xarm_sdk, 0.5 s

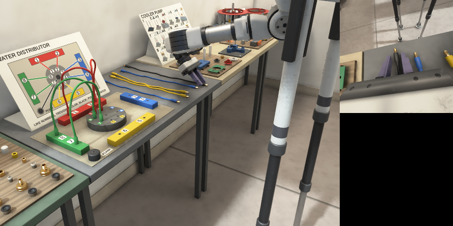R 659 -84 16, -69 -15 -71, -21 98 0, 26. Base. Camera -303 1047 641, 64 -61 -47, -70 -72 -2
arm.set_servo_cartesian([659.0, -84.0, 15.9, -179.6, -45.1, -168.2])
arm.set_gripper_position(203)
base.move(0.0, 0.0, 0.0)

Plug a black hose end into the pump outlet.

arm.set_servo_cartesian([659.2, -83.8, 15.8, -179.6, -45.1, -168.2])
arm.set_gripper_position(0)
base.move(0.1, 0.0, 0.0)
